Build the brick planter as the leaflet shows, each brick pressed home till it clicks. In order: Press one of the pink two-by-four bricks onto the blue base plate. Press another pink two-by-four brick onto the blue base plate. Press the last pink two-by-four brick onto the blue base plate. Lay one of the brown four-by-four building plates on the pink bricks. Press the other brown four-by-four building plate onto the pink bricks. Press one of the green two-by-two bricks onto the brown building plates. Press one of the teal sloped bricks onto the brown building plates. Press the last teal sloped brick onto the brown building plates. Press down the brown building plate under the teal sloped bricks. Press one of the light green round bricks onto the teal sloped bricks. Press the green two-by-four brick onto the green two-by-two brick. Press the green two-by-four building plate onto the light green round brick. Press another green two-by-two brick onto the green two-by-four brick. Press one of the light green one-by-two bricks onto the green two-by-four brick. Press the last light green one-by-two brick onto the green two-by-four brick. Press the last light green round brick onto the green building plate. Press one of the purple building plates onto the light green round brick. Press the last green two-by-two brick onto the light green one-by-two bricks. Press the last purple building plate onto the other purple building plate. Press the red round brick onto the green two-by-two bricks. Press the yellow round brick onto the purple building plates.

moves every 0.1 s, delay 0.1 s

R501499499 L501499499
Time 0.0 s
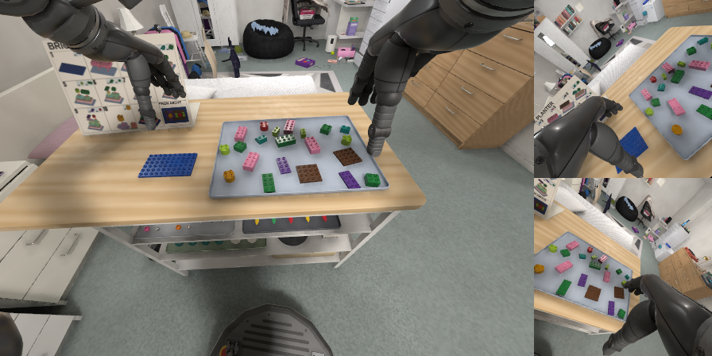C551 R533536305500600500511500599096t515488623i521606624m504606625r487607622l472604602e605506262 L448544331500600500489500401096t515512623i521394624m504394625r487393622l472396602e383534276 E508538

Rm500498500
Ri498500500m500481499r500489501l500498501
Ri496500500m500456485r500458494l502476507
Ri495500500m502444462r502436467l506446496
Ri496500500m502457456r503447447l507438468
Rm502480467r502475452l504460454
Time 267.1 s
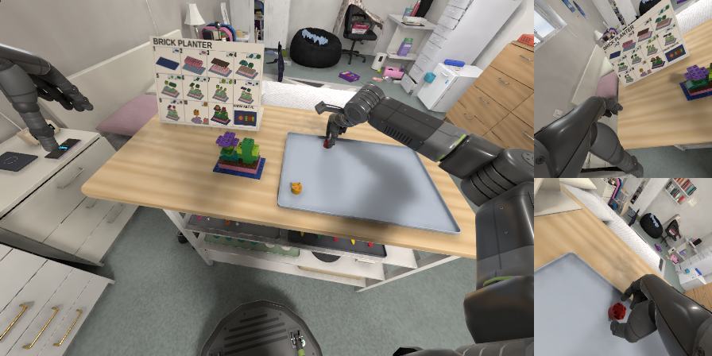C550 R560605385501600500505500600025t515519624i515575625m506544574r490540566l478539560e609557298 L416546315501600500522500402096t515512623i521394624m504394625r487393622l472396602e377550251 E489540

hold
R500500499
hold
Rt500505500i500495500
hold
R500499499t500505500i500495500
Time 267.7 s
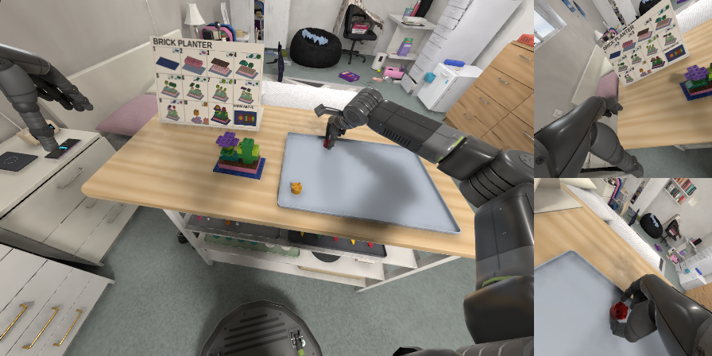C550 R560606385501600500505500600022t515521625i515572626m506544574r490540566l478539560e609558298 L416546315501600500522500402096t515512623i521394624m504394625r487393622l472396602e377550251 E489540

Rt500505500i500495500
Ri500495500
Rt500501500i500497500
Rt501513496i502487496m500500499r500500499l500500499
Rt502527491i504474490m500500497r500500497l501500497
Rt504537484i506465483
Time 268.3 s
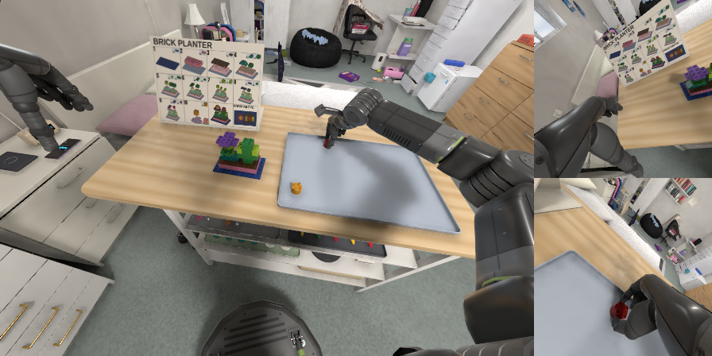C550 R560606385501600500505500600016t515525625i515568626m506544574r490540566l478539559e609558298 L416546315501600500522500402096t515512623i521394624m504394625r487393622l472396602e377550251 E489540

Ri505466484m500500497r500500497
Rt504536485i505465484m500500497r500500497l501501497
Ri506465484m500500497
Rm500500497r500500497
Rm500500497r500500497l500500498
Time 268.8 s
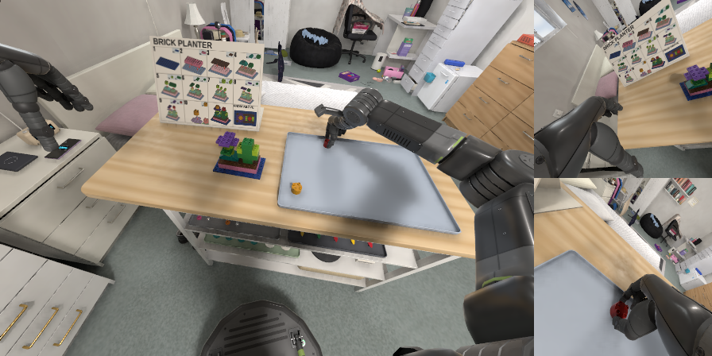C550 R560606385501600500505500600013t515527624i517566625m506544569r490540561l479540555e609558298 L416546315501600500522500402096t515512623i521394624m504394625r487393622l472396602e377550251 E489540

hold
R500498499m500500497r500501497l500500498
R500495499e500495501
R499491498
R495486495m500501498r499501499l500501499
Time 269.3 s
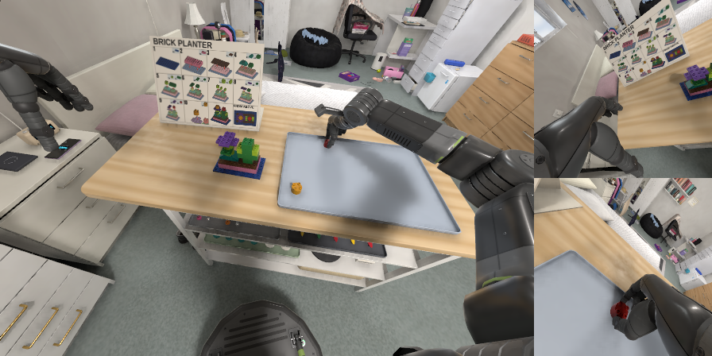C550 R560606385501600500505500600013t515527624i515566625m507544565r490541557l479540552e609557298 L416546315501600500522500402096t515512623i521394624m504394625r487393622l472396602e377550251 E489540

R488482491
R478478483501501500500
R469476475500502500500r500501499l500501499
R461475470500502500500
R455474469500502500500
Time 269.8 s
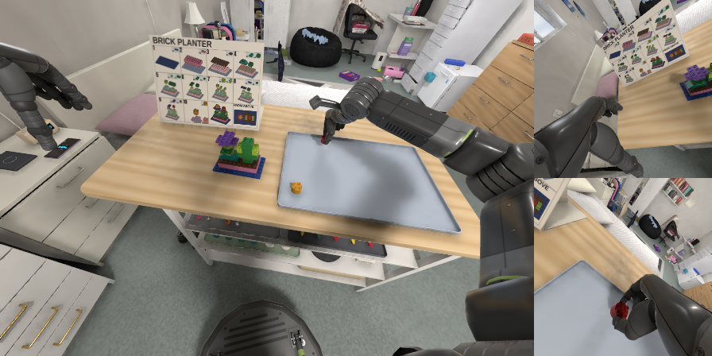C551 R553597379500600500507500600014t515527624i515566625m507545563r490542557l478541551e608554299 L416546315501600500522500402096t515512623i521394624m504394625r487393622l472396602e377549251 E489540

R452476469500502500500e480488515
R451477471499502500500e474486518
R449478473499502500500e469487520
R447478477499502500500e462489522
R445480480500502500500e457488522
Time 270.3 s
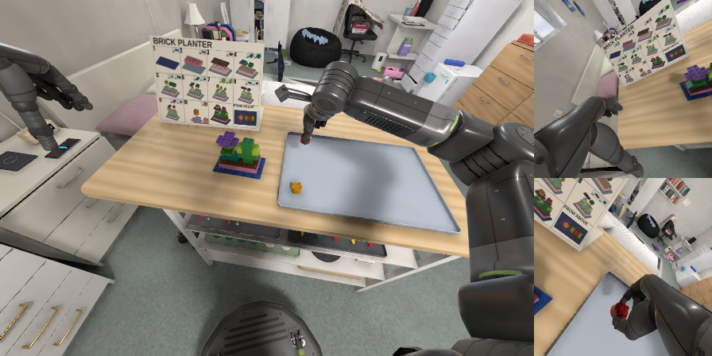C551 R530586364500600500510500599014t515527624i515566625m507545563r490542556l478542551e599548306 L416546315501600500522500402096t515512623i521394624m504394625r487393622l472396602e377550251 E489540

R444481483500502500500e453487520
R443483486500503500500e448487518
R444483490
R449488492500502500500
R458493494
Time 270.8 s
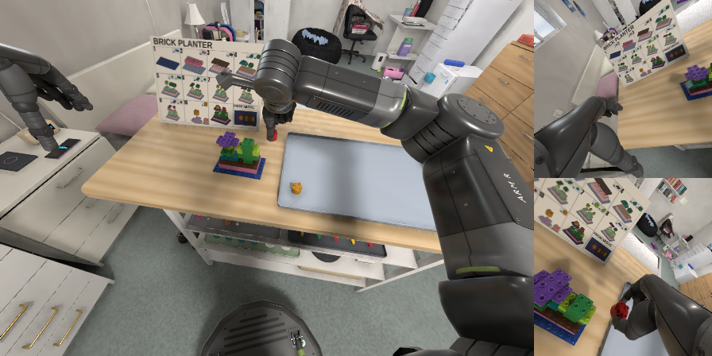C550 R502577356501600500514500599014t515527624i515566625m507545563r490542556l478542551e575543315 L416546315501600500522500402096t515512623i521394624m504394625r487393622l472396602e377550251 E489540

R470499496500501500500
R481502497
R492503498
R498501499
hold
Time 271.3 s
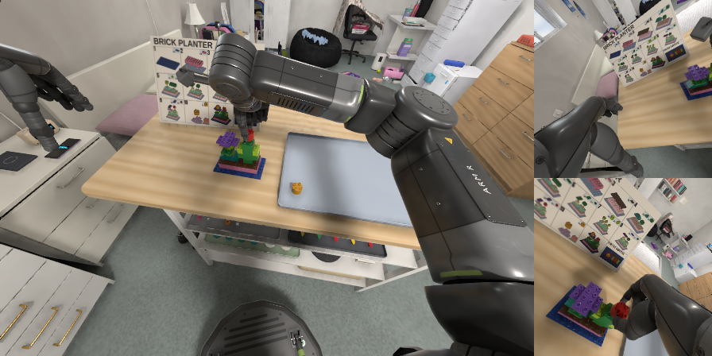C550 R488576354501600500516500599014t515527624i515566625m507545563r490542556l478542551e561542316 L416547315501600500522500402096t515512623i521394624m504394625r487393622l472396602e377550251 E489540

hold
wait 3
R502499499
R503499499
hold
hold
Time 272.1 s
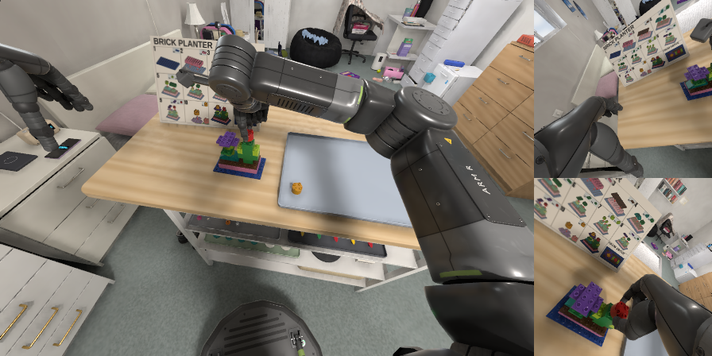C550 R488577354501600500516500599014t515527624i515566625m507545563r490542556l478542551e561542316 L416547315501600500522500402096t515512623i521394624m504394625r487393622l472396602e377550251 E489540

hold
R500500500
R499501500
R499502499
R500502499
R501502499
R501503499
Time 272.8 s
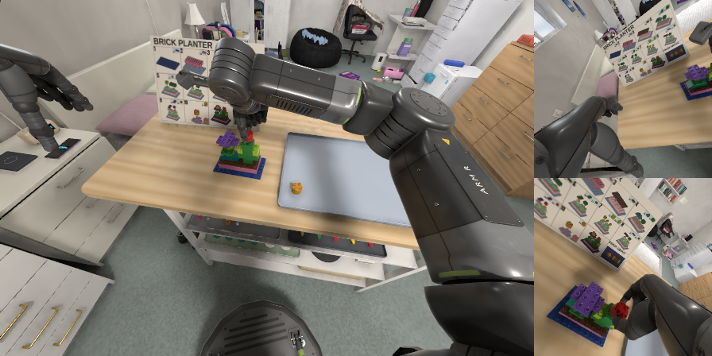C550 R487578354501600500516500599014t515527624i515566625m507545563r490542556l478542551e561543316 L416547315501600500522500402096t515512623i521394624m504394625r487393622l472396602e377550251 E489540

R501505499
R501507499
R501508499e502501500
R501510499e502502500
hold
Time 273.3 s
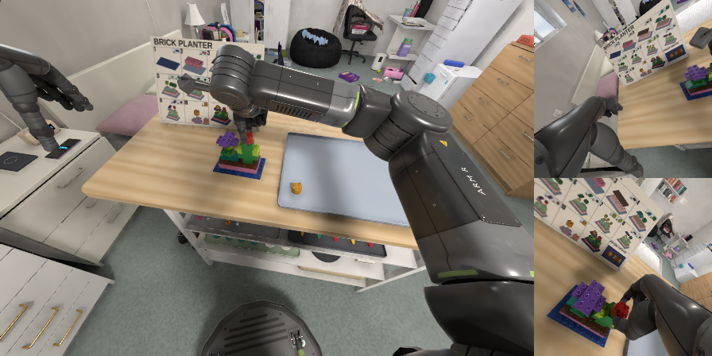C550 R487580354500600501516499599014t515527624i515566625m507545563r490542556l478542551e561543317 L416546315501600500522500402096t515512623i521394624m504394625r487393622l472396602e377550251 E489540

R501507499
hold
hold
R502502499t503528490i505473490
R502497499t501510498i502490498
R501497499t500499500i499500500
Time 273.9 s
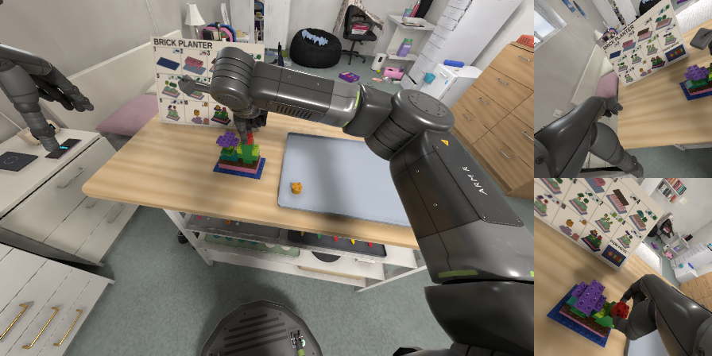C550 R487580354501600500516500599014t515527624i516567625m507545563r490542556l478542551e561543317 L416547315501600500522500402096t515512623i521394624m504394625r487393622l472396602e377550251 E489540

Rt499499500i499501500
R501497499t499499500i499502500
R502496499t500498500i500502500
R502491499t500494499i500505499m500500502r500499501l500499501
R503487498t500496500i500503500m500499504r500498503
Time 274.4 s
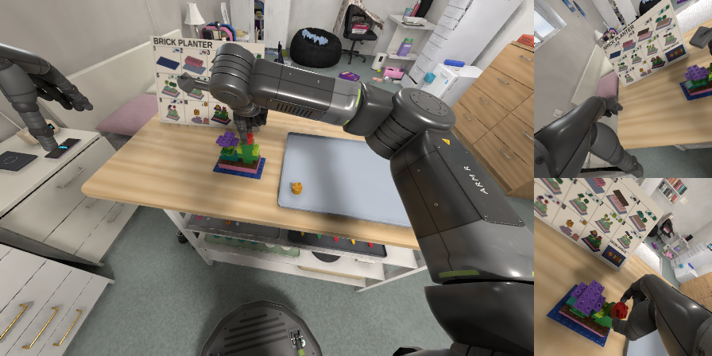C550 R488579354501600500516500599019t515524624i515570625m507545563r490542556l478542551e561543316 L416546315501600500522500402096t515512623i521394624m504394625r487393622l472396602e377550251 E489540

R512488492500498500500t500496500i500504500m500499507r500498506l501498505
R524494484500495500500i500501500m500499507
R537504477500492501500m500500506l501498504
R544514472500491501500m500500504r500500502l500499504
R546522470499490500500r500500502l500500504e556514486
